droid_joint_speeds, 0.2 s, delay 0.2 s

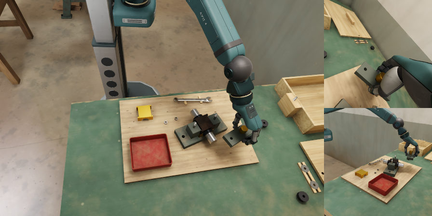R joints 61 60 58 25 -1, 443 -651 123, -1 0 -100, 50 -87 -1, 38, tips 15 22 124, 21 75 125, 4 76 125. Torso joints 694. Base. Camera 120 -972 725, 7 57 -82, 100 -3 7

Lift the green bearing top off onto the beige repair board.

[-0.01, 0.35, -0.20, -0.14, 0.00, 0.76, 0.000, 0.000, 0.000, 0.000, 0.000, 0.000, 0.000, 0.000, 0.000, 0.000, 0.000, 0.000, 0.00]
